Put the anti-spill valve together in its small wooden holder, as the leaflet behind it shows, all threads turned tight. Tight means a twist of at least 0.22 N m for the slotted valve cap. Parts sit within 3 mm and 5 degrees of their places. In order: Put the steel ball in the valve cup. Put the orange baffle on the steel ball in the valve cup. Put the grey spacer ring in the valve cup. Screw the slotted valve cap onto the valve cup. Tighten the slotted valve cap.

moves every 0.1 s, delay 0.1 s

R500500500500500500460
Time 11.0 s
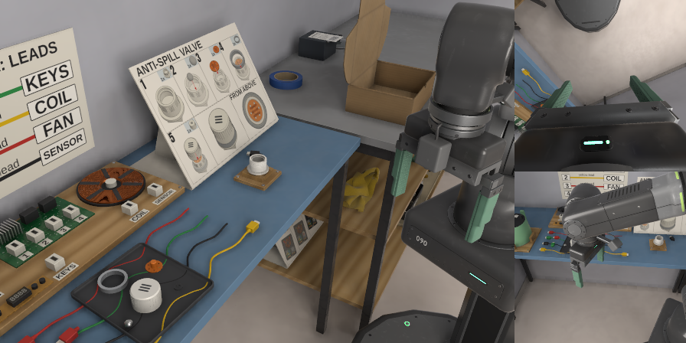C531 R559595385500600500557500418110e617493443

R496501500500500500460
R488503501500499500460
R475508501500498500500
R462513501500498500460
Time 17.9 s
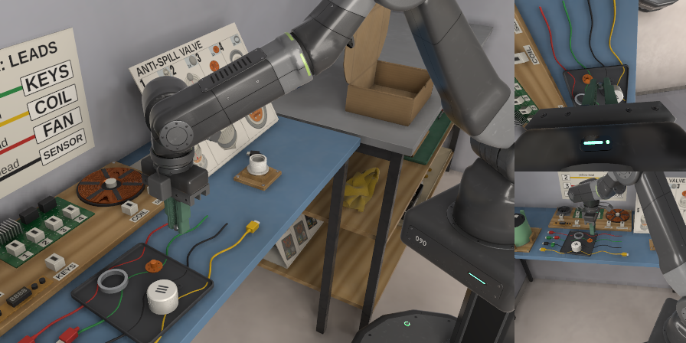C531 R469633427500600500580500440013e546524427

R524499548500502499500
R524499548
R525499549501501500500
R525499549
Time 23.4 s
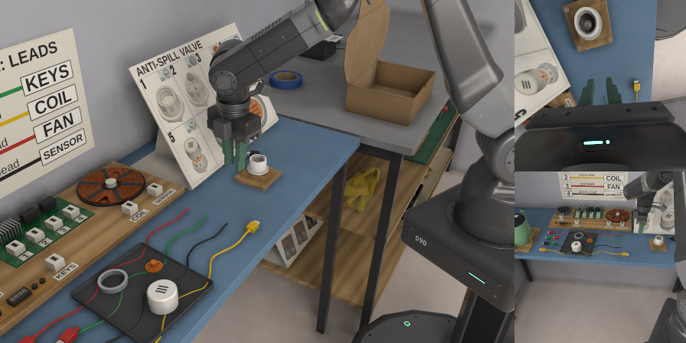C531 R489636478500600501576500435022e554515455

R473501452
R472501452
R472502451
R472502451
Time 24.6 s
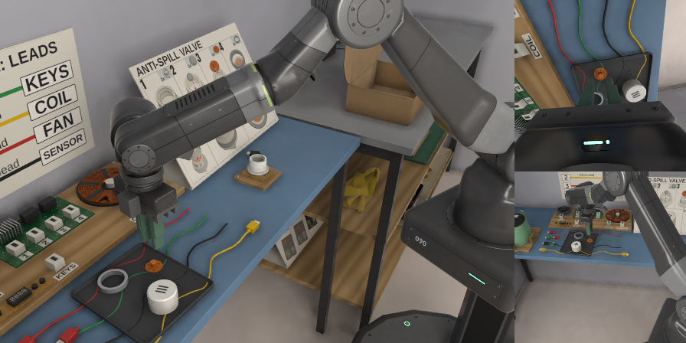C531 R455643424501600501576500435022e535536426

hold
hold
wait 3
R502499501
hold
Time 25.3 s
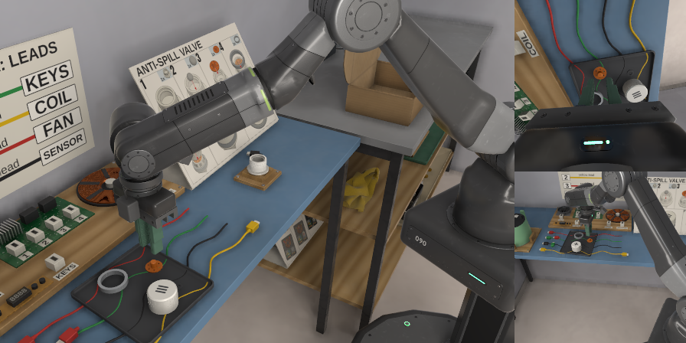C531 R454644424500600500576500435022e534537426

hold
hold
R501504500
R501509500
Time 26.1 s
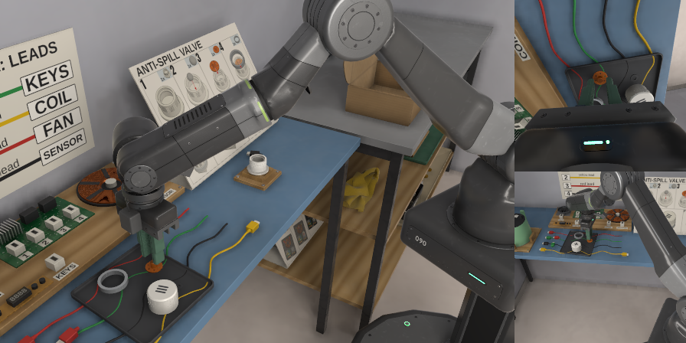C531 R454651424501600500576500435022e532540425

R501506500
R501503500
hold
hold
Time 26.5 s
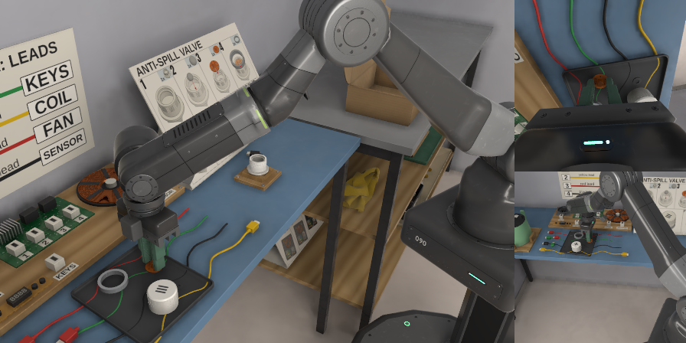C531 R454654424500600500576500435022e531542425

hold
R501499500500500501478
hold
hold
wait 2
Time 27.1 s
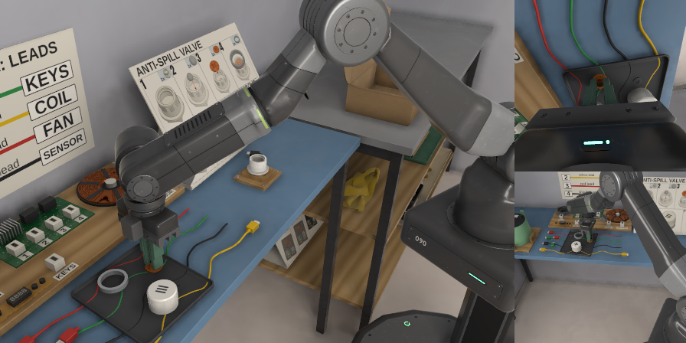C531 R454654424500600500576500435011e531542425

hold
R501495500
R501488500
R502475501500499500500
R503461502501497501500
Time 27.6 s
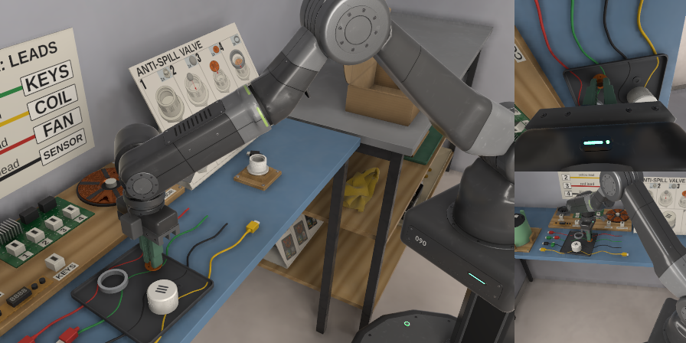C531 R454652424500600500576500435011e531541425

R508456511501495501500
R516462524502494502500
R522474536502495502500
R527487542502495502500
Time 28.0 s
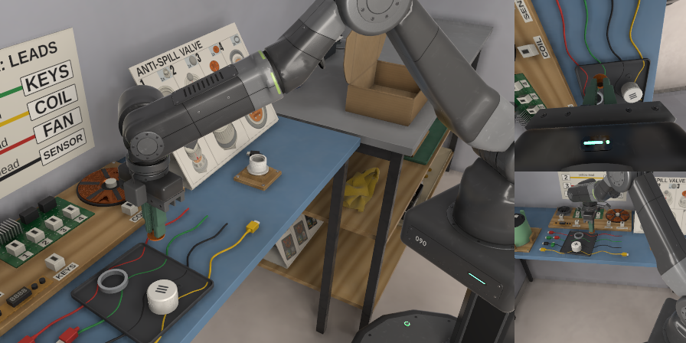C531 R457636429498600502580503440011e539531429

R529496546501494502500
R529499547501494502500
R529499546502494502500
R530499546502494502500
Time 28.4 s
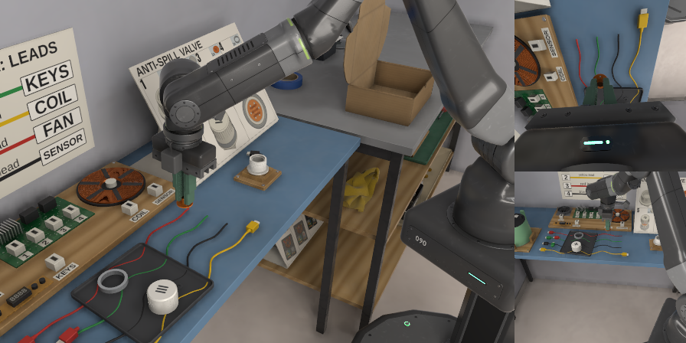C531 R469633448494600503585506447011e548520438

R530499546502494502500
R529499546502494502500
R529499546502494503500
R530499546501494503500
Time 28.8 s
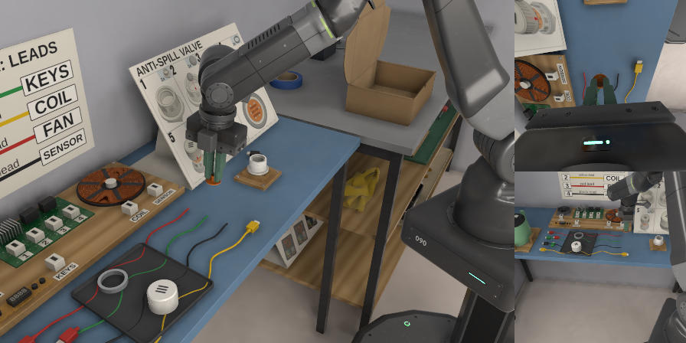C531 R482633467491599505589510455011e555514447

R530499546501494502500
R529499545502494502500
R528499544502495502500
R527499541501495502500
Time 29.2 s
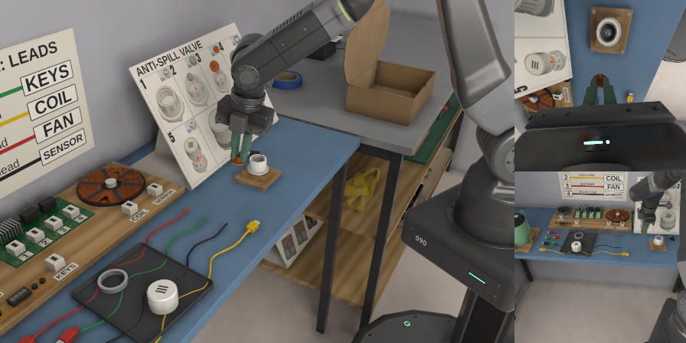C531 R494633487487599505592514464011e562510456

R522501533501496502500
R514502522501497502500
R508502511
hold
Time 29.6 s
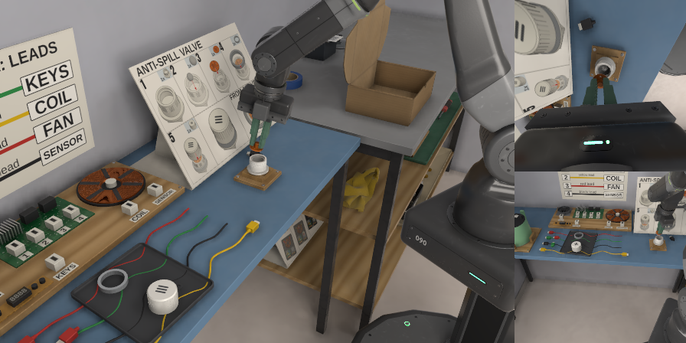C531 R503634501483598505594518469011e566508463

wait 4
R500499499
hold
hold
hold
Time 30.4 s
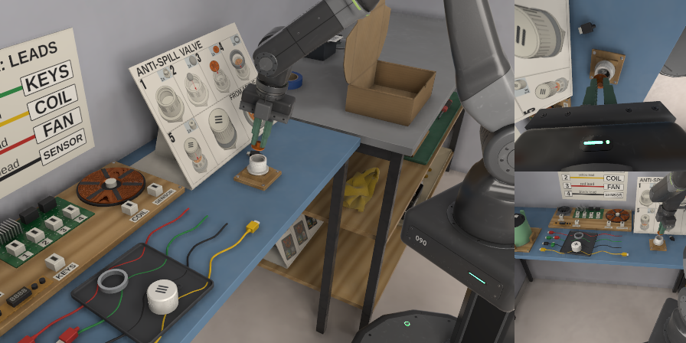C531 R504634502483598505594518470011e566508463

R501502499
R501505499
R501507500
R500508500
R500509500
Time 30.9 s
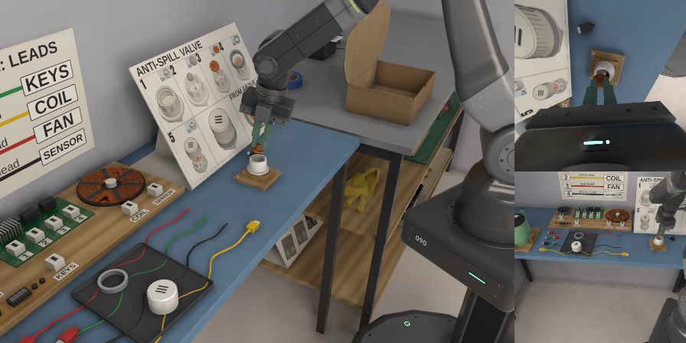C531 R504636502483598505594518470011e565509464

R501509499
R501507499
R501505499
R501504500
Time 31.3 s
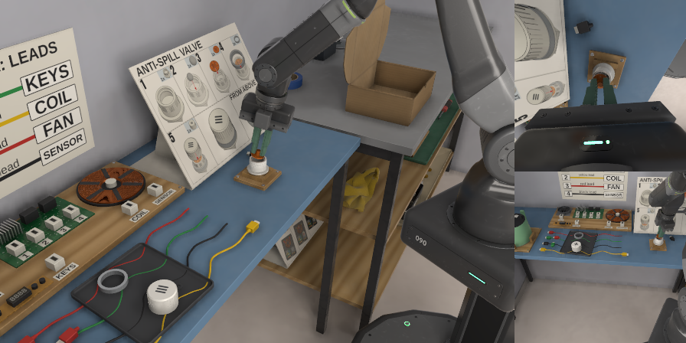C531 R504640502483598505594518470011e563511465

R501503500
R501502499
R502501499
R502501499
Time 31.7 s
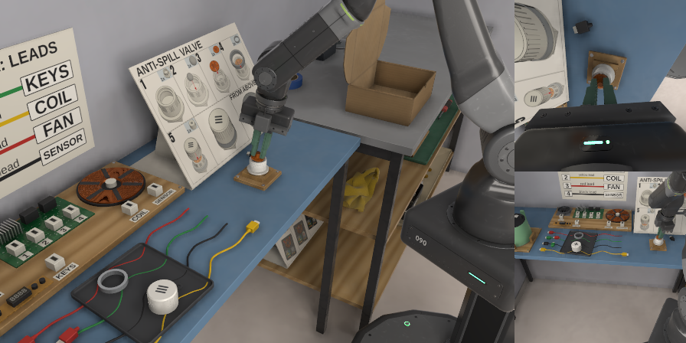C531 R504641502483598505594518470011e562512465

R502501500500500499500
R502501499499500497500
R501500499499500496500
R500500500498500494500
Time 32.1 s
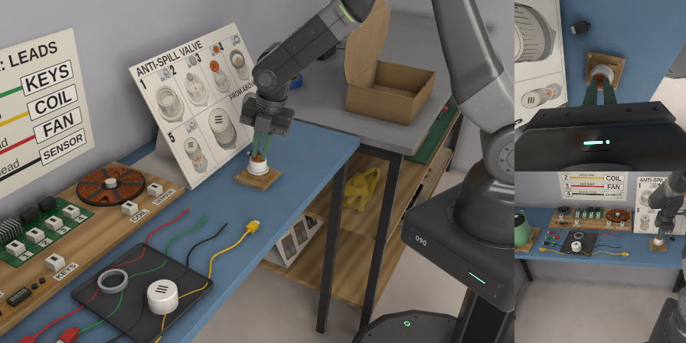C531 R504642501485599505594516470011e561512465

R500500500498500492500
R500501500498500491500
R500501499498500492500
R500500500498500495500
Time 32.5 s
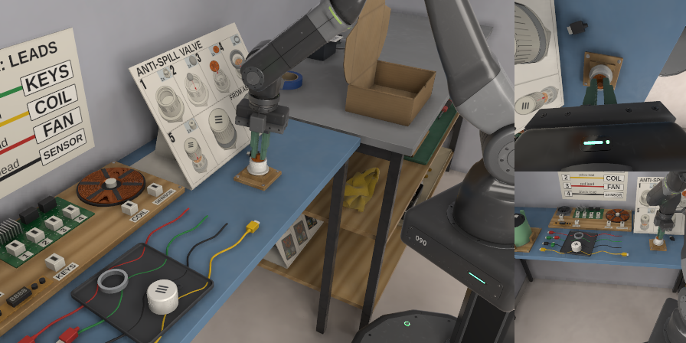C531 R504643502496600502595505469011e558515466

hold
hold
R501499499
R500499499500500500540
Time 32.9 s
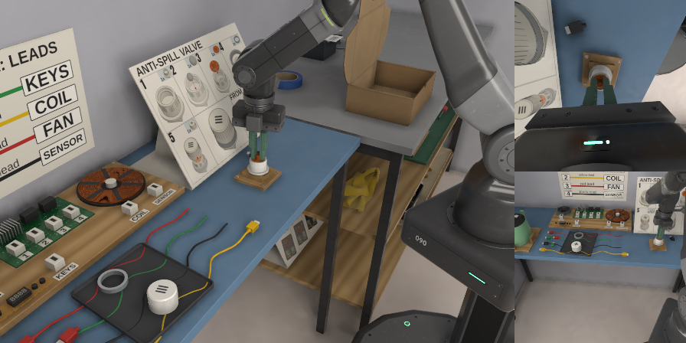C531 R504643502500600500595500469011e556516467

R500499499500500500540
R501499500500500501540
R501499500500500501540
R501499500500500500528
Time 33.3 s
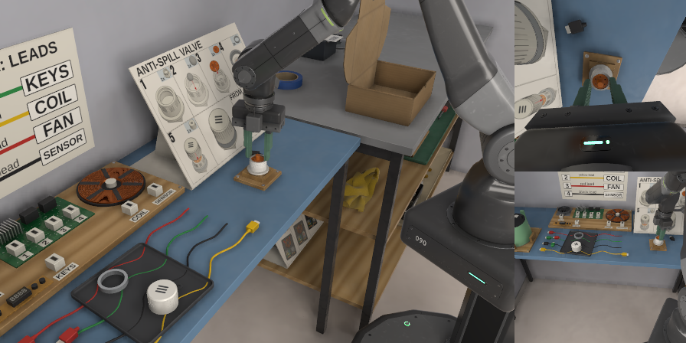C531 R504643502500600500595500469045e556516467

hold
hold
hold
R501498499
R501492499500499500500
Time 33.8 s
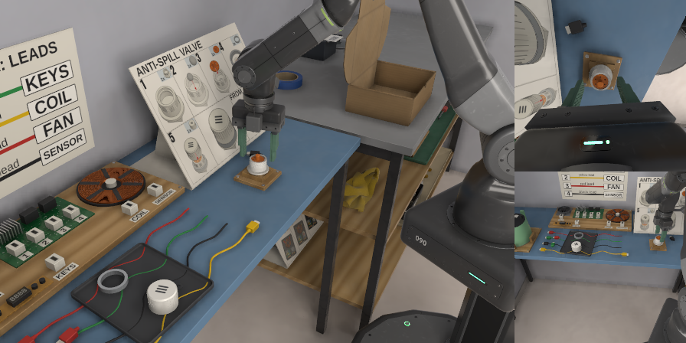C531 R504643502500600500595500469062e556516467

R499486496500497500500
R490483484500494500500
R480485471500492500500
R473491461500490500500
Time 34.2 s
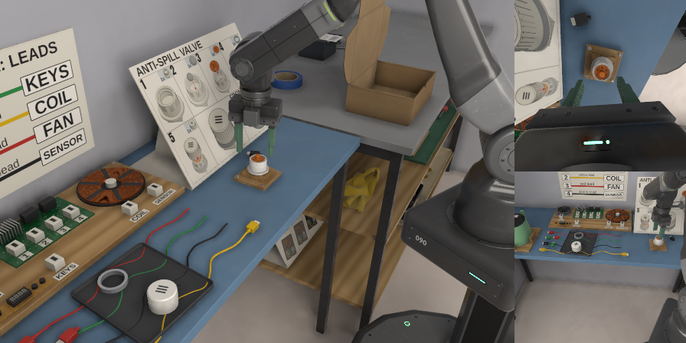C531 R501637497500600500597500475062e558514465

R471498458500489500500
R470501457500489500500
R470501457500490501500
R471501457500490501500
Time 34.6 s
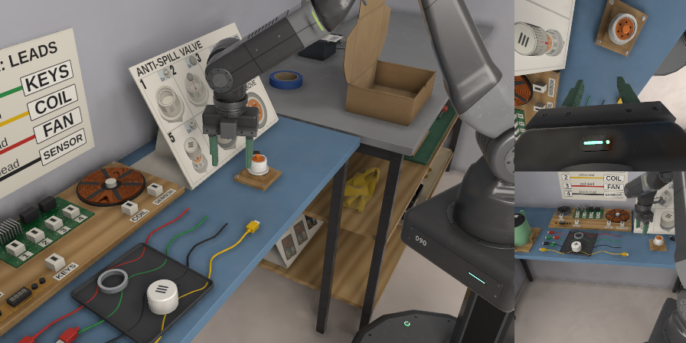C531 R487636480500600500600500490062e553516456

R471501457500490501500
R470501457499490500500
R470501457499489500500
R471501457500489500500
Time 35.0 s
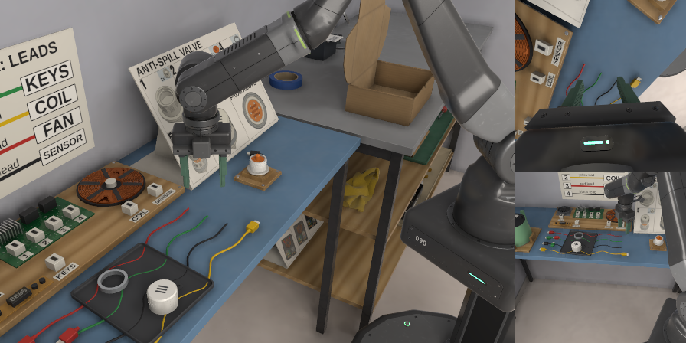C531 R474637462500600500600500505062e547521447

R471501457500490501500
R470501457500490501500
R471501457499490500500
R471501457499489500500
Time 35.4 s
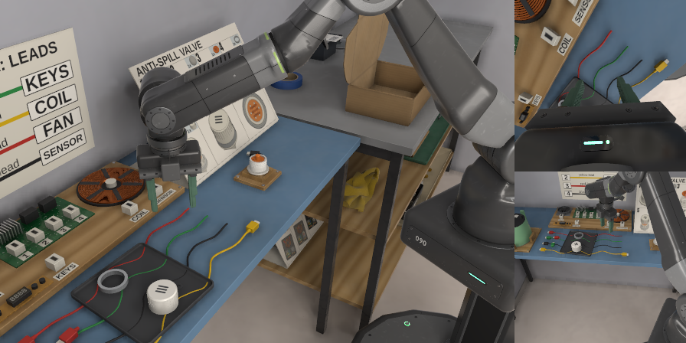C531 R460638444500600501598500521062e539528437

R471501458500489501500
R470501457500490501500
R471502457500490501500
R473505461499490500500
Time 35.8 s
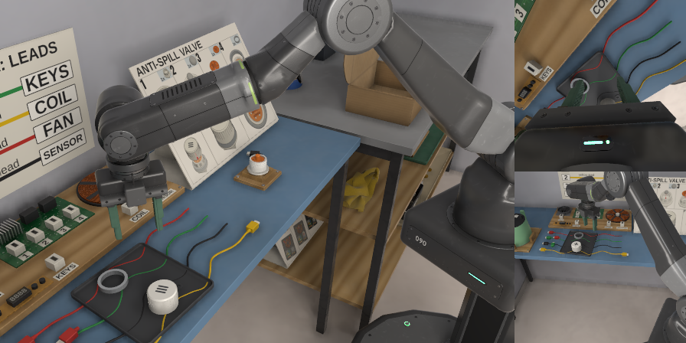C531 R447639426500600500593500536062e532539428

R477507466499491500500
R485510478500494501500
R494510489500497501500
R499506497
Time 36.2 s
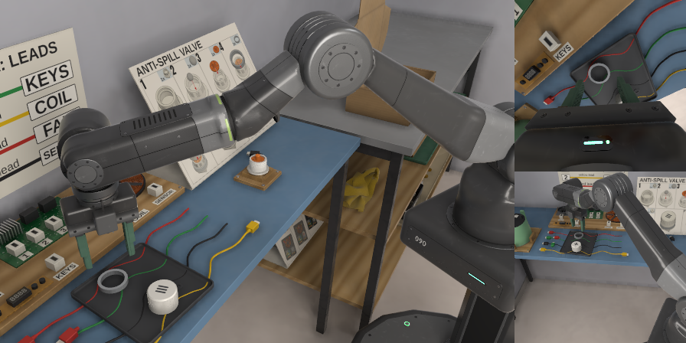C531 R438643414500600501589500546062e526552421

hold
hold
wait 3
R502499501
hold
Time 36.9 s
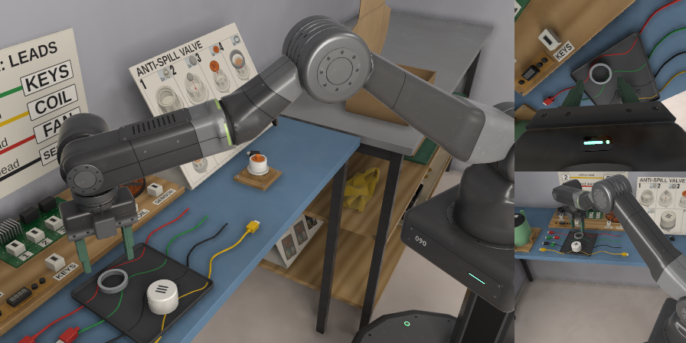C531 R438644414500600500589500546062e525554420

hold
hold
R501504499
R501510499
R501518499
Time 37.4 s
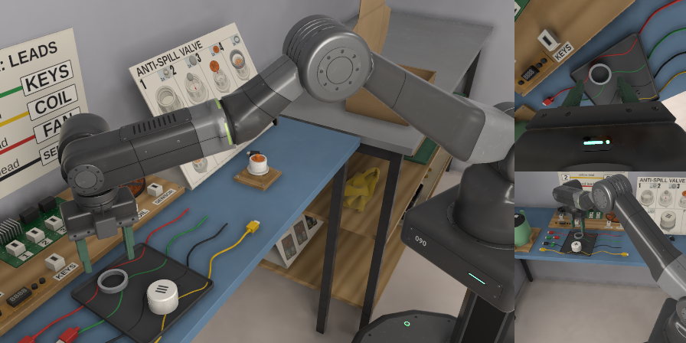C531 R438644414500600500589500546062e525554420

R501522500
R502520500
R502513500
R501507500
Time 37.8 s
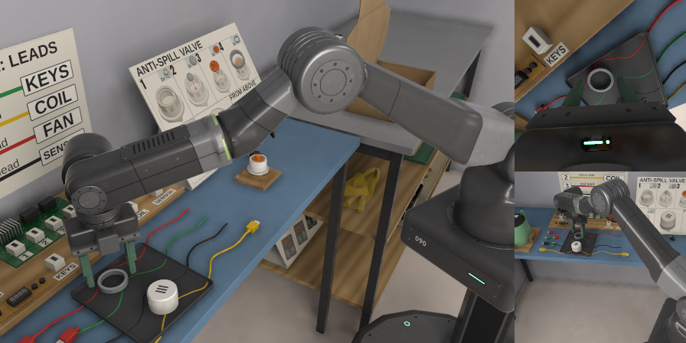C531 R438653414500600500589500546062e523558420

R501504500
hold
hold
hold
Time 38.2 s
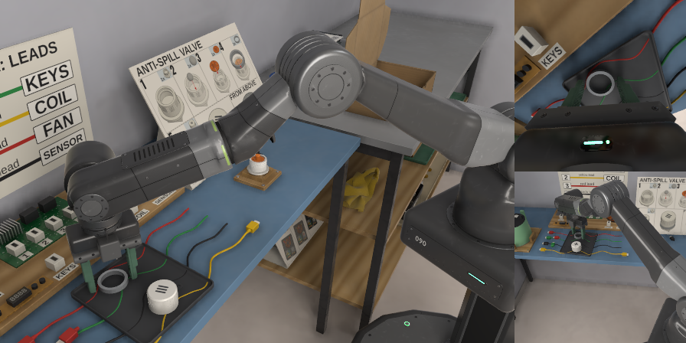C531 R438655414500600500589500546062e523559420

R501498500500500500481
hold
hold
hold
hold
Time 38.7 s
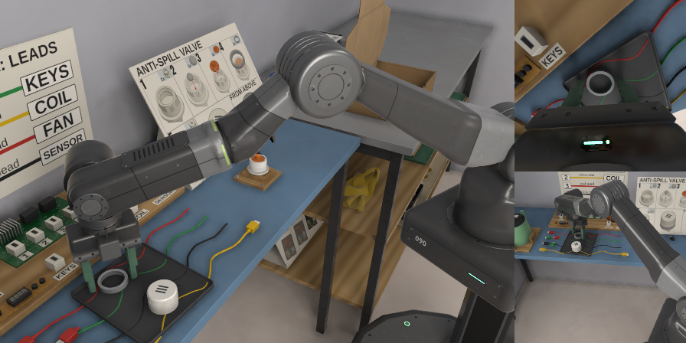C531 R438655414500600500589500546054e523559420

hold
R501495500
R501488500
R502476501
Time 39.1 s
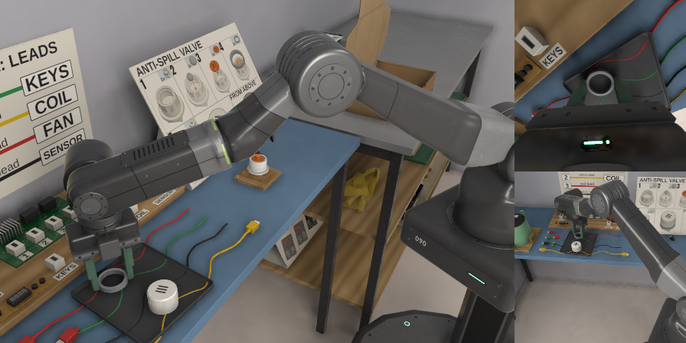C531 R438654414500600500589500546050e523559420

R504463502500500501500
R509458510
R518463522499500501500
R525476533499500501500
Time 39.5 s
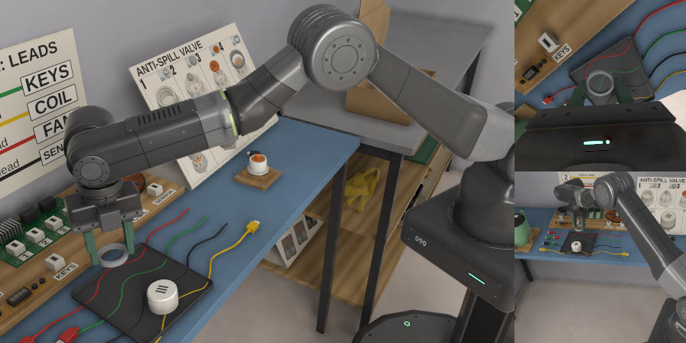C531 R440640417499600500589501546050e527550422

R529488539499500501500
R531497542500500501500
R532499543500500501500
R532498542500500501500
